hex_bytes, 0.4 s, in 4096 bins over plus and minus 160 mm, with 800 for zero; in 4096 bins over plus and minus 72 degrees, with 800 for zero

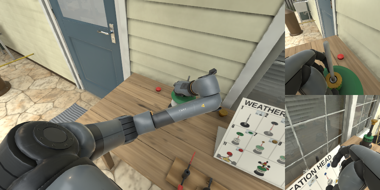R 581 320 172, -1 82 57, 99 9 -12, 25, tips 17 18 108, 26 74 109, 6 44 75, -13 40 67. L 223 486 521, 32 88 35, 82 -7 -57, 21, tips 17 -20 108, 26 -72 109, 6 -43 75, -13 -40 67. Base. Head 36 44. Camera 1402, 0 69 72, 100 0 0

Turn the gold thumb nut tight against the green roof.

800800800800800800BDB8008008008008008008008008008008008008008008007BD7F6882D6A8017E68017FC82C800800800800800800800800800800800800
